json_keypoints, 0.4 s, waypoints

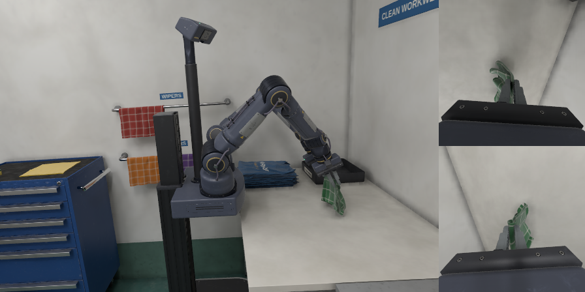R 565 -122 957, 42 8 -90, -91 3 -42, 11. L 565 15 956, 42 -8 -90, 91 4 42, 7. Base. Camera 119 -1312 1420, -3 97 -22, 100 2 -7
{"right": {"points": [514.3, -132.3, 1065.5, 579.1, -122.8, 963.7, 550.7, -121.9, 950.6]}, "left": {"points": [515.1, 24.3, 1064.9, 577.7, 15.7, 962.0, 553.1, 14.6, 950.7]}, "base": [0.0, 0.0, 0.000]}

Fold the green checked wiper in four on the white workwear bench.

{"right": {"points": [473.5, -132.4, 1037.5, 537.9, -123.4, 935.8, 513.9, -122.4, 924.2]}, "left": {"points": [473.7, 23.8, 1037.4, 537.1, 15.3, 935.1, 515.2, 14.3, 924.5]}, "base": [-0.1, 0.1, 0.000]}
